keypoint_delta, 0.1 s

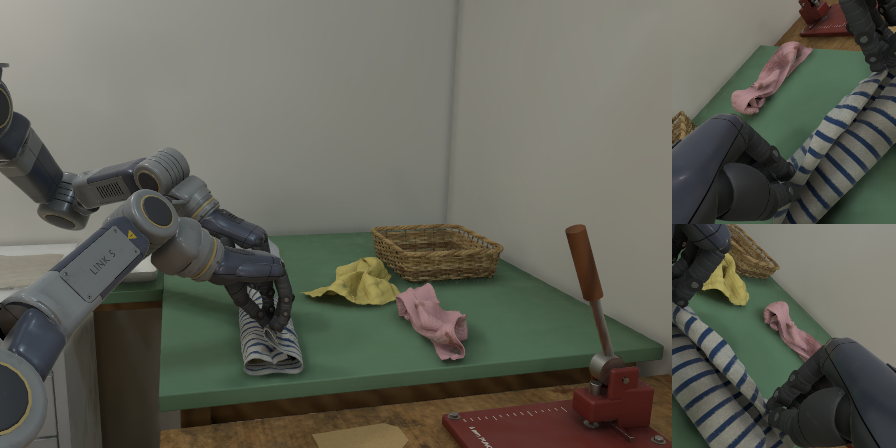R -89 319 835, 28 94 20, 76 -34 54, 0, tips 15 42 125, 22 51 126, 3 47 125, -12 46 122, -28 49 109. L -134 327 990, 18 98 -2, -98 18 11, 0, tips 15 -43 125, 22 -52 126, 2 -48 124, -13 -47 122, -28 -49 109. Base. Camera 385, 0 21 98, 100 -2 0

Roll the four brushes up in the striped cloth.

R492504498t505538478i496477488m503489494l500500500 L487503500502499497511496497t505462477i496525488m503508495r500500500l500499500
